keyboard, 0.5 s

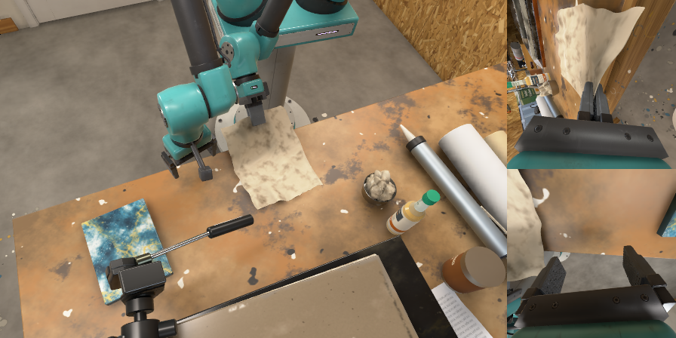R -108 717 416, 0 100 0, -79 0 -61, 94. L 53 755 565, 30 63 -72, -24 78 58, 2. Camera 804, 5 88 48, 100 -6 0

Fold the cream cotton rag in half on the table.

L> a2 r40 w7 i22 j9 x2
